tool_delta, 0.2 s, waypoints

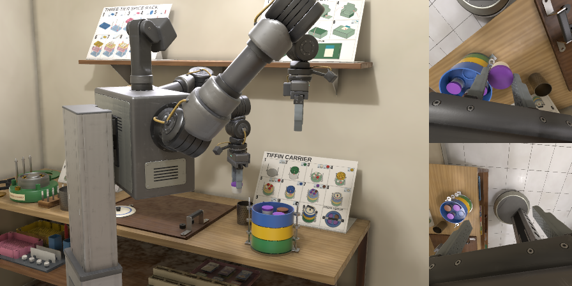R 236 200 1327, 0 100 0, -20 0 -98, 110. L 83 482 1711, -1 100 0, -26 0 97, 41. Camera 715, 0 19 98, 100 0 0

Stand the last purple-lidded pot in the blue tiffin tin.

R500500500 L462457487500499500490
